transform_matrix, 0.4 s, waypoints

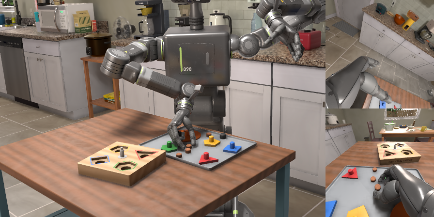R 503 -3 22, 46 41 -79, 69 -72 3, 18, tips 15 24 124, 16 70 126, 6 44 74, -10 40 66, -22 39 60. L 394 333 340, 79 -30 -53, -11 -93 36, 96, tips 15 12 123, 21 -106 124, 4 -106 125, -13 -107 122, -28 -104 102. Base. Camera 1944 170 595, -94 -17 -29, -16 99 -6
right matrix: 0.554 0.693 0.462 0.503 0.559 -0.720 0.410 -0.003 0.617 0.031 -0.786 0.022; gripper: 0.018; thumb: 0.015 0.024 0.124; index: 0.016 0.070 0.126; middle: 0.006 0.044 0.074; ring: -0.010 0.040 0.066; little: -0.022 0.039 0.060
left matrix: 0.600 -0.107 0.793 0.394 0.230 -0.926 -0.300 0.333 0.766 0.362 -0.531 0.340; gripper: 0.096; thumb: 0.015 0.012 0.123; index: 0.021 -0.106 0.124; middle: 0.004 -0.106 0.125; ring: -0.013 -0.107 0.122; little: -0.028 -0.104 0.102
base: 0.000 0.000 0.000

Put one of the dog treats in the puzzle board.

right matrix: 0.554 0.693 0.462 0.503 0.559 -0.720 0.410 -0.003 0.617 0.031 -0.786 0.018; index: 0.015 0.070 0.126; middle: 0.006 0.044 0.075; ring: -0.010 0.040 0.067; little: -0.021 0.040 0.059
left matrix: 0.599 -0.108 0.793 0.394 0.229 -0.926 -0.299 0.333 0.767 0.361 -0.531 0.340
